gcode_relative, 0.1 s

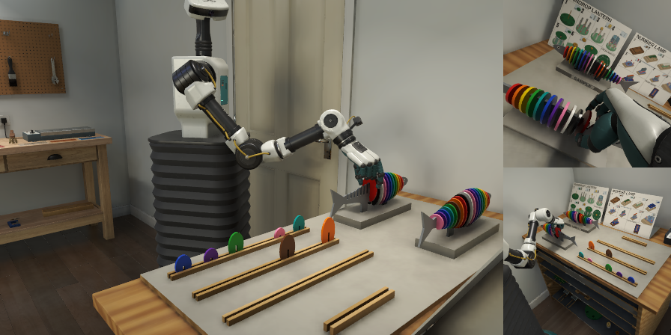R 621 -238 125, 15 16 -97, 80 -60 2, 30, tips 14 16 124, 15 76 125, 6 45 62, -10 43 56, -22 42 51. Base. Camera 565 -1468 439, -25 94 -22, 97 25 -1

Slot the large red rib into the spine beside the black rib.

G91 G1 X-0.2 Y0.2 Z-2.1 A0.0 B0.0 C0.0 S14.4
